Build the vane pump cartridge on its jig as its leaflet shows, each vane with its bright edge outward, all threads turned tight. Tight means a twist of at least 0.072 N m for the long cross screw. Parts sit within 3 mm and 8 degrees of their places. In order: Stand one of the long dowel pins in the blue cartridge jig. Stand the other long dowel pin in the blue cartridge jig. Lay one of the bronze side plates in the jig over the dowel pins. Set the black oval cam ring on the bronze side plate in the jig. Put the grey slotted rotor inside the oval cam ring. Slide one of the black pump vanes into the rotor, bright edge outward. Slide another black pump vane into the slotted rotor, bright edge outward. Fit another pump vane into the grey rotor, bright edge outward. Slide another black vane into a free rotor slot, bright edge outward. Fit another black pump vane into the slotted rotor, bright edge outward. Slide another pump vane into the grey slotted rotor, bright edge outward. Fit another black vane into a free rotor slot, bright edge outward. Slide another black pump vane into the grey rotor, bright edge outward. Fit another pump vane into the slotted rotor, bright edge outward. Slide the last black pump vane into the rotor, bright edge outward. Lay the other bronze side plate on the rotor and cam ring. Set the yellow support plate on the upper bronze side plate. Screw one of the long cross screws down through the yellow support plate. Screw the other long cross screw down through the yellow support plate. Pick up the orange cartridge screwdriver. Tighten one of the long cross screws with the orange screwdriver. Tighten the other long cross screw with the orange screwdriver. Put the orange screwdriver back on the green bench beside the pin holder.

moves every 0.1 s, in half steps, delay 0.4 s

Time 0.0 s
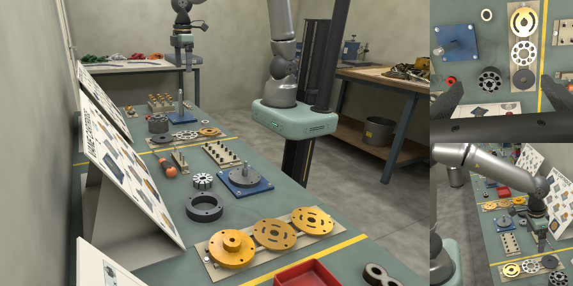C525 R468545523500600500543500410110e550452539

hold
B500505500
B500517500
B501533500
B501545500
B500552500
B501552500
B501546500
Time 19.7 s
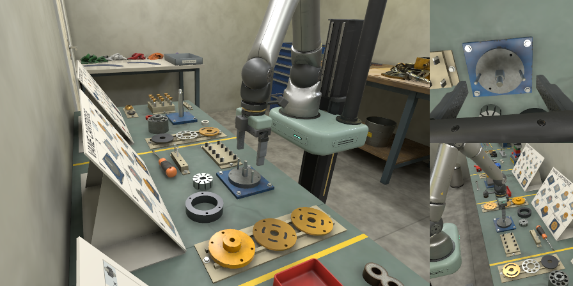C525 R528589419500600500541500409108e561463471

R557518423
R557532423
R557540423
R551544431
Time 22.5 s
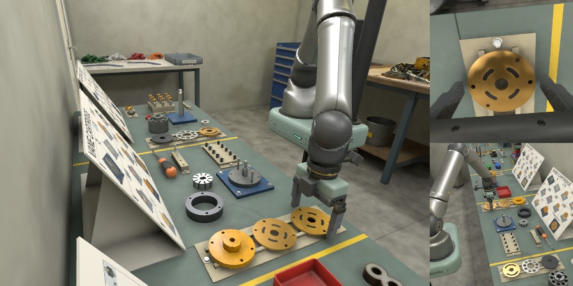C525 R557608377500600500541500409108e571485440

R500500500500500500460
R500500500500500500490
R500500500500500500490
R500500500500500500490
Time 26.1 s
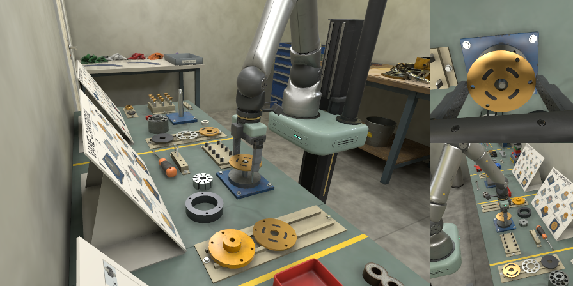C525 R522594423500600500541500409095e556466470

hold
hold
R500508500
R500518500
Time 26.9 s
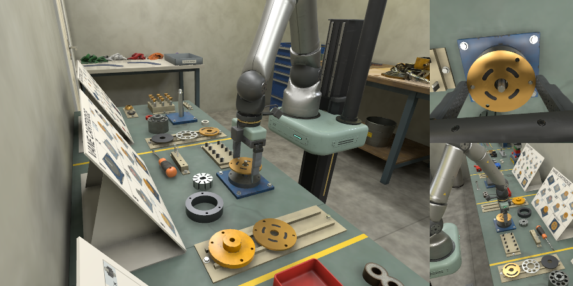C525 R522598423500600500541500409095e554467467

R500510500
hold
R500500500
R500502500500500500510
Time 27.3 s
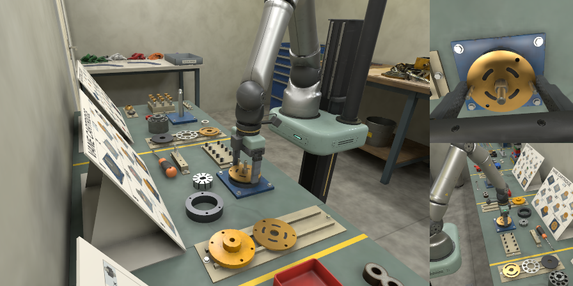C525 R522604423500600500541500409095e552470464

R500502500500500500509
hold
hold
hold
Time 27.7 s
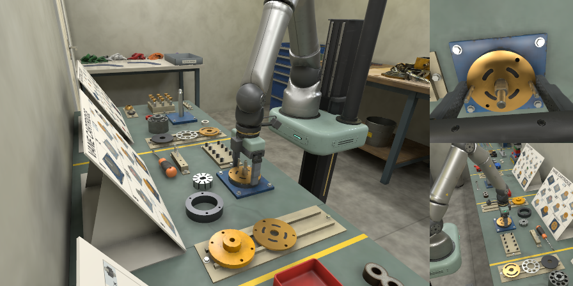C525 R522605423500600500541500409100e552471464

hold
hold
R500488500
R500474500
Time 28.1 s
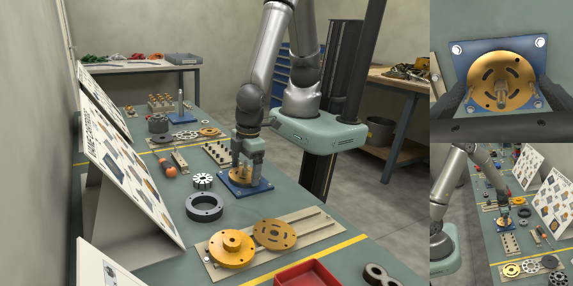C525 R522605423500600500541500409104e552471464

R499460502
R498452499500500500504
R491458488
R481472476500502500500
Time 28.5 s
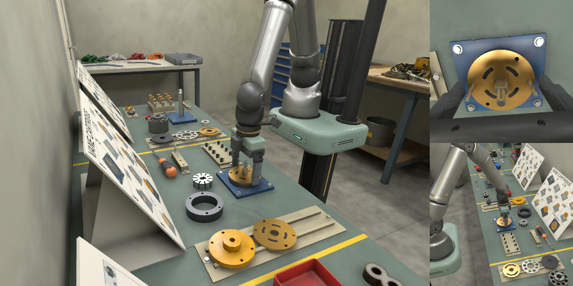C525 R522602423500600500541500409104e553469465

R466488462500504500500
R457498448500504500500
R448502436500504500500
R441502431500506500500
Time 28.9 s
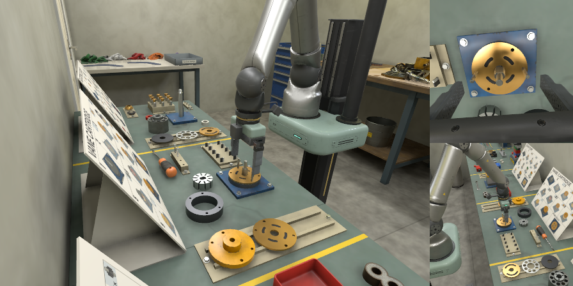C525 R520593420500600500541500409108e555466469

R440508430500506500500
R443518430500504500500
R448528436500504500500
R453534445499504502500
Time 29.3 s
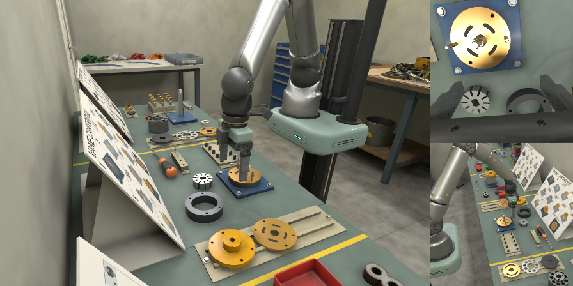C525 R508593407500600500537500407108e549474461

R467530460499504502500
R479522474
R490514487
R498508496
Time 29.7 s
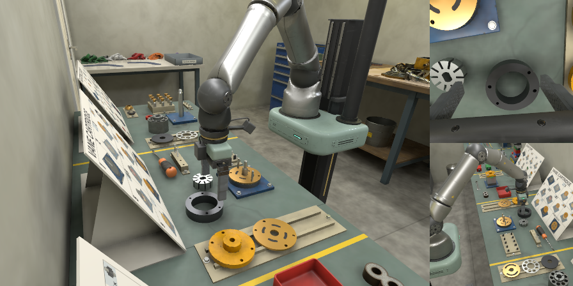C525 R496598393500600501534501406108e542488451

hold
hold
hold
R500504500
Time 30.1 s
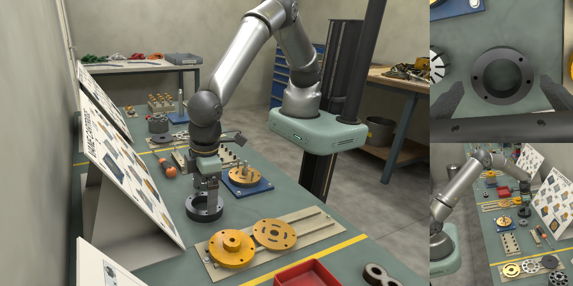C525 R493602390500600500533500406108e539493449

R500510500
R500518500
R500522500
R500518500
R500514500
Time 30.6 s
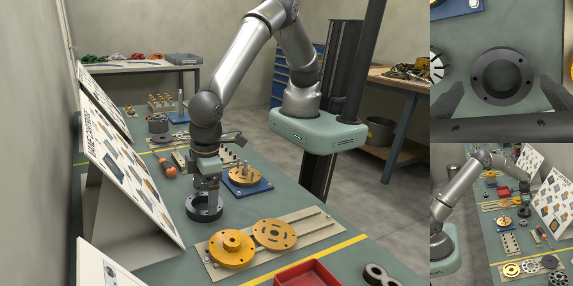C525 R493603390500600500533500406108e539493448

R500510500
hold
hold
R500500500500500500460
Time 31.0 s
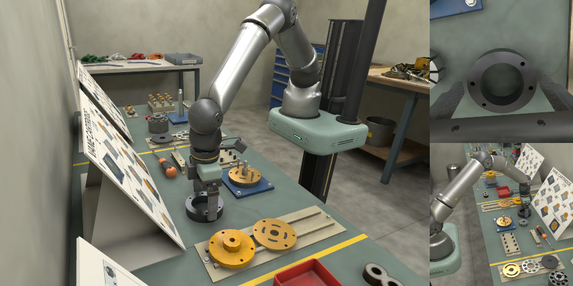C525 R493607390500600500533500406108e539495447

R500500500500500500460
R500500500500500500460
R500500500500500500490
R500500500500500500490
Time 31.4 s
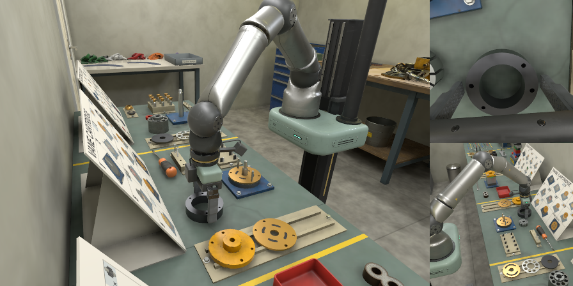C525 R493608390500600500533500406106e538496447

R500500500500500500490
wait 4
R500488500
R502474501
R510450510500498500500
R520432523500494500500
R531428538500492500500
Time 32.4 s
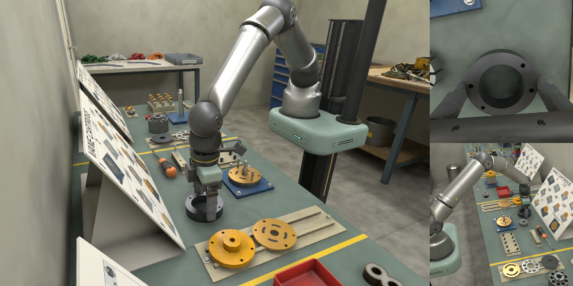C525 R493607390500600500533500406094e539496447

R542436554500490500500
R552452564500486500500
R560466570500484500500
R561482573500484500500
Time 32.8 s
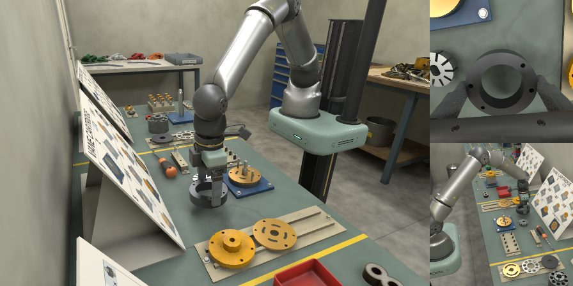C525 R498595395500600500537500407094e543485453

R559492571500486500500
R552496564501486498500
R545496553503488500500
R533496540502492501500
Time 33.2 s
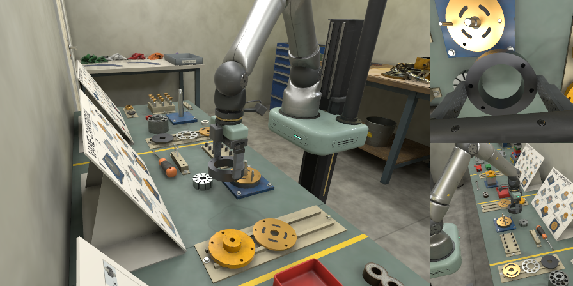C525 R511588410499600500547500412094e551470465

R521496526500494500500
R510504513
R503512502
R500510500
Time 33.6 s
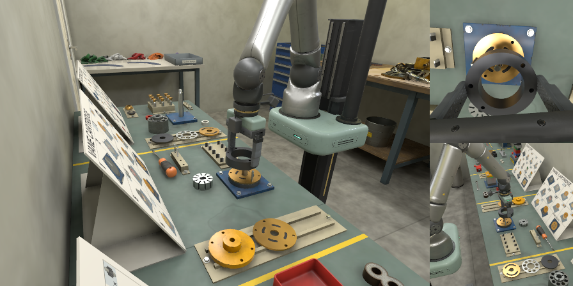C525 R521588421499600500555501416094e557464472

R500502500
R500498500
hold
hold
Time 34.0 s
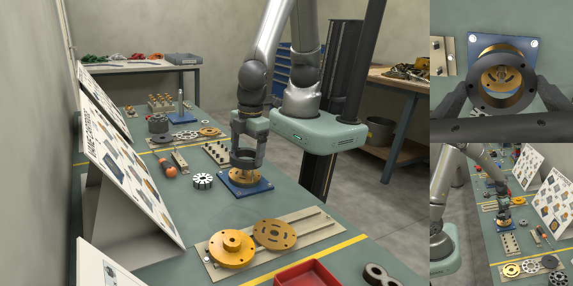C525 R522591423499600500556501417094e556464472

hold
R500498500
R500500500
R502504501
R502506501
hold
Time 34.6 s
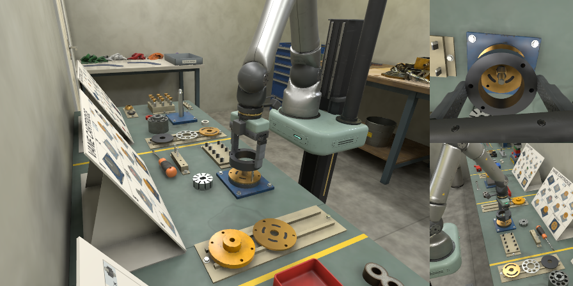C525 R522591423499600500556501417094e556464472

hold
R499496502
hold
hold
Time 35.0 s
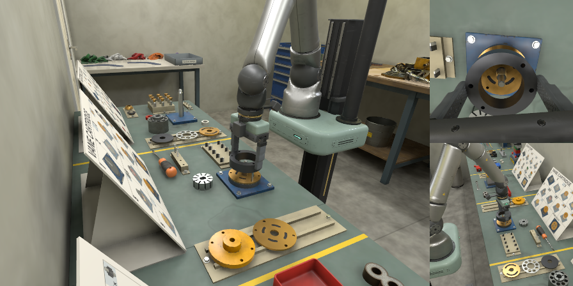C525 R522593423499600500556501417094e556465471

R500502500
R500512500
R500520500
R500522500
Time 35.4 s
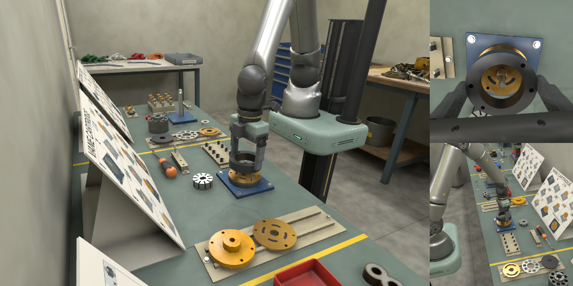C525 R522593423499600500556501417094e555465471

R500518500
R500512500
R500506500
R502502501
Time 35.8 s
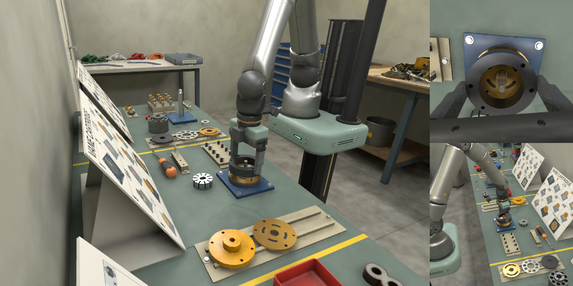C525 R522598423499600500556501417094e554467468

hold
R500500500500500500510
hold
R500500500
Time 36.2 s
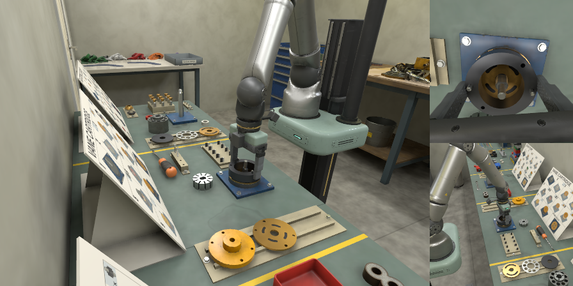C525 R522601423499600500556500417094e553469467

hold
hold
hold
R500486500
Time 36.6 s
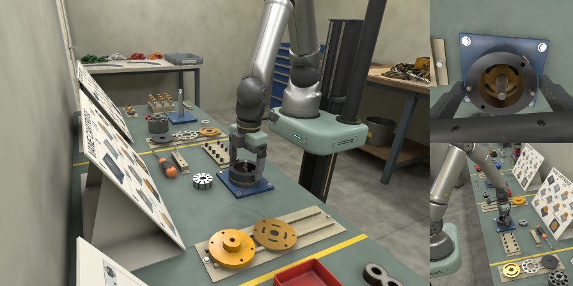C525 R522601423499600500556500417104e552469467

R500472500
R502468501
R498472499500502500466
R487484498500508500500
R471494496500516500500
R453500493500528500500
